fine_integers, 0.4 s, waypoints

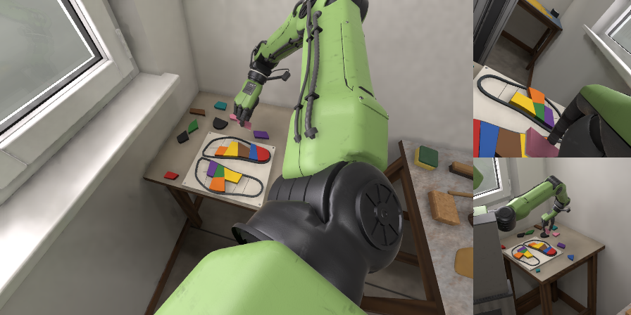R 403 -450 135, 4 14 -99, -14 98 13, 9, tips 15 31 125, 15 64 126, 7 44 68, -10 41 61. Base. Head -49 56. Camera 97 -54 628, 37 -43 -82, -75 -66 0
40349,-44969,13534,-2175,30757,2059,877,1534,3057,12487,1528,6441,12576,653,4429,6810,-1004,4126,6087,0,0,0,-8506,9687

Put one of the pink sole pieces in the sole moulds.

40404,-44983,9179,-2184,30772,2192,0,1587,3589,12385,1581,5954,12469,647,4432,6804,-1005,4128,6078,0,-1,-4,-8502,9687
